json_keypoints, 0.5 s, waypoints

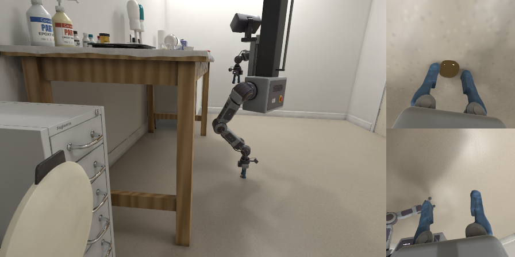R 380 -278 613, 0 0 -100, 0 -100 0, 72. L 45 99 19, -1 1 -100, -62 79 2, 42. Base. Camera -626 1457 765, 62 -74 -28, -76 -65 3
{"right": {"points": [379.9, -278.3, 732.7, 379.8, -232.3, 612.7, 379.9, -324.3, 612.7]}, "left": {"points": [46.3, 97.1, 138.6, 26.3, 123.2, 19.1, 64.5, 74.4, 18.1]}, "base": [0.0, 0.0, 0.000]}

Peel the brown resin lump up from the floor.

{"right": {"points": [380.0, -278.3, 732.3, 380.0, -232.2, 612.3, 380.0, -324.2, 612.3]}, "left": {"points": [46.7, 96.8, 130.6, 26.3, 123.2, 11.2, 64.5, 74.4, 10.0]}, "base": [0.4, 0.5, -0.001]}
